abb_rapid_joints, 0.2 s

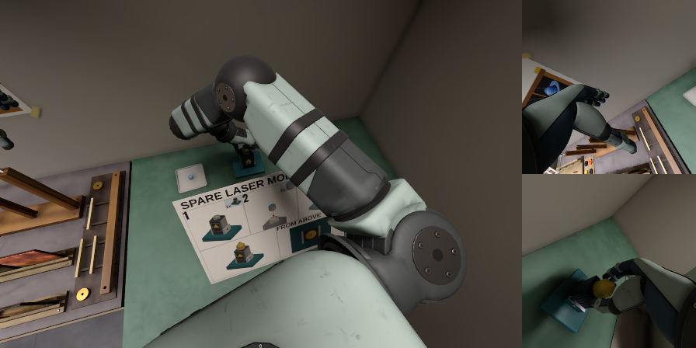R joints 111 -13 22 73 69 -41 81, 506 -190 109, -1 -1 -100, -26 -97 1, 36, tips 12 15 105, 20 64 106, 5 63 106, -8 34 55. L joints 169 -14 -20 103 -28 -28 10, 525 214 425, 0 0 -100, -100 0 0, 81, tips 13 10 103, 18 -89 104, 3 -89 105, -11 -90 102. Torso joints 768. Base. Head -29 60. Camera 115 -31 684, 43 -24 -87, -48 -88 0
T_ROB_R: MoveAbsJ [110.6,-12.6,22.2,73.0,68.7,-41.0,81.0], vmax, fine, tool0;
T_ROB_R: g_MoveTo 36.4;
T_ROB_R: Set_thumb [12.4,14.5,104.8];
T_ROB_R: Set_index [20.2,63.7,105.7];
T_ROB_R: Set_middle [5.4,63.3,105.6];
T_ROB_R: Set_ring [-8.3,34.1,55.1];
T_ROB_L: MoveAbsJ [168.5,-14.0,-20.4,103.3,-27.9,-28.4,10.4], vmax, fine, tool0;
T_ROB_L: g_MoveTo 80.6;
T_ROB_L: Set_thumb [12.6,10.3,103.3];
T_ROB_L: Set_index [17.7,-89.0,104.3];
T_ROB_L: Set_middle [3.4,-89.5,105.3];
T_ROB_L: Set_ring [-10.5,-90.1,102.1];
Set_torso [768.3];
Set_base [0.0,0.0,0.0];
Set_head [-28.5,60.2];

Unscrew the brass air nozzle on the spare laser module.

T_ROB_R: MoveAbsJ [110.7,-12.7,22.2,73.1,68.6,-40.9,80.7], vmax, fine, tool0;
T_ROB_R: g_MoveTo 36.3;
T_ROB_R: Set_thumb [12.3,14.7,104.8];
T_ROB_R: Set_index [20.2,63.8,105.7];
T_ROB_R: Set_middle [5.4,63.2,105.6];
T_ROB_R: Set_ring [-8.2,34.1,54.6];
T_ROB_L: MoveAbsJ [168.6,-14.0,-20.4,103.3,-28.0,-28.5,10.4], vmax, fine, tool0;
Set_base [-0.1,0.0,0.0];
